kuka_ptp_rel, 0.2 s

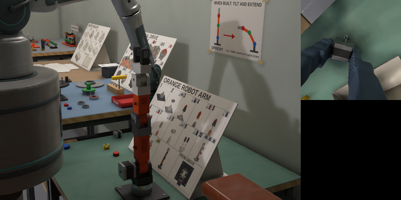R joints -23 75 81 0 24 167, 577 235 18, 0 0 -100, 59 -81 0, 34. Torso joints 300. Base. Camera -67 -1065 567, 43 86 -27, 89 -45 0

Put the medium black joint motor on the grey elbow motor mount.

PTP_REL {A1 -0.20, A2 -1.40, A3 0.56, A4 0.61, A5 0.54, A6 -5.59}
GRIP(24.4)
